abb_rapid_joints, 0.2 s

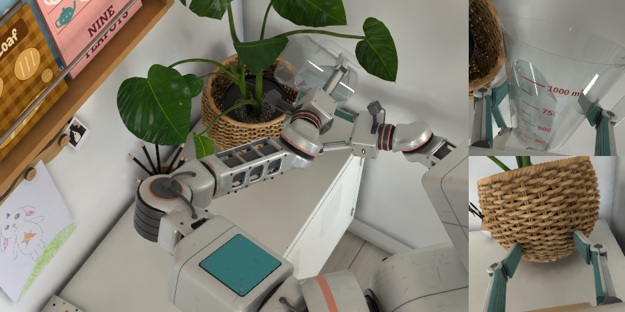R joints 46 -3 -41 43 -73 34 -107, 737 122 97, 50 85 -18, 86 -51 0, 90. L joints 93 38 -110 104 4 -43 -12, 741 90 282, 84 -46 -29, -7 -62 78, 112. Torso joints 228. Camera -290 453 1667, 53 -8 -84, -21 -98 -4
T_ROB_R: MoveAbsJ [45.9,-3.1,-41.0,42.8,-73.3,34.0,-107.1], vmax, fine, tool0;
T_ROB_R: g_MoveTo 90.4;
T_ROB_L: MoveAbsJ [92.7,38.3,-109.6,104.4,3.6,-43.3,-12.1], vmax, fine, tool0;
T_ROB_L: g_MoveTo 112.0;
Set_torso [228.3];

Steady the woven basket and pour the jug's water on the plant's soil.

T_ROB_R: MoveAbsJ [46.2,-3.5,-41.0,42.3,-73.3,33.8,-107.1], vmax, fine, tool0;
T_ROB_R: g_MoveTo 90.0;
T_ROB_L: MoveAbsJ [91.9,37.4,-108.6,103.1,4.7,-44.4,-10.9], vmax, fine, tool0;
T_ROB_L: g_MoveTo 107.2;
